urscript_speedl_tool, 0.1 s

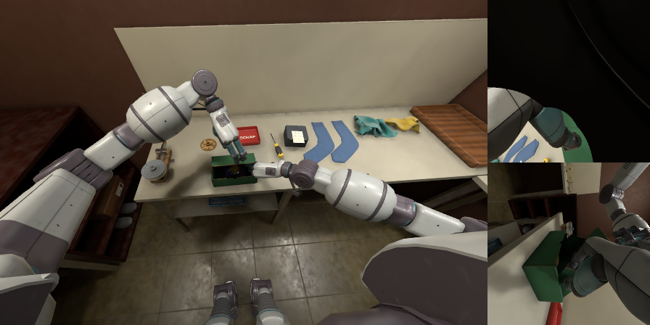R 52 631 447, -29 58 76, -96 -19 -22, 0, tips 20 50 151, 29 67 153, 6 69 153. L -50 499 413, 15 99 -2, -57 10 81, 80, tips 21 -8 153, 30 -108 155, 6 -109 155. Base. Camera 733, 0 81 59, 100 0 0

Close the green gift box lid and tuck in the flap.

speedl(in_tool([0.000, 0.000, 0.000, 0.00, 0.00, 0.00]), a=5) # right
rq_move(255) # right
set_thumb([0.000, 0.000, 0.000]) # right
set_index([0.000, 0.000, 0.000]) # right
set_middle([0.000, 0.000, 0.000]) # right
speedl(in_tool([0.002, -0.002, 0.005, 0.00, 0.00, 0.00]), a=5) # left
rq_move(84) # left
set_thumb([0.000, 0.000, 0.000]) # left
set_index([0.000, 0.000, 0.000]) # left
set_middle([0.000, 0.000, 0.000]) # left
set_base([0.000, 0.000, 0.00])
